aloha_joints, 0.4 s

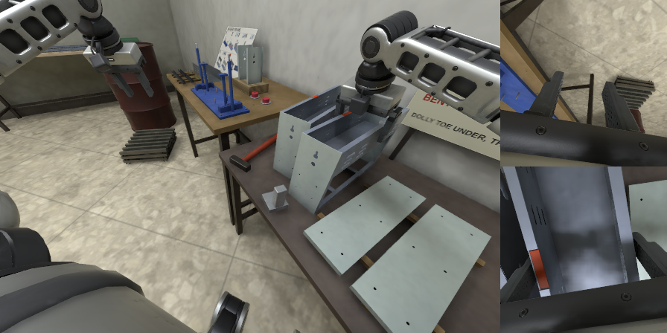R joints 96 7 -79 54 68 -98 75, 610 -77 196, 30 -17 -94, -50 -86 0, 110. L joints 122 75 -101 77 85 -93 25, 465 546 253, 32 14 -94, -43 90 -1, 50. Torso joints 221. Base. Camera 117 33 421, 68 29 -67, 40 -92 0
[2.129, 1.315, -1.757, 1.347, 1.482, -1.627, 0.440, 0.45, 1.668, 0.114, -1.372, 0.948, 1.181, -1.715, 1.301, 1.00, 0.221, 0.000, 0.000, 0.000]

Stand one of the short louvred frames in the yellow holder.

[2.129, 1.315, -1.757, 1.347, 1.482, -1.627, 0.440, 0.45, 1.669, 0.111, -1.371, 0.941, 1.181, -1.718, 1.297, 0.81, 0.221, 0.000, 0.000, 0.000]
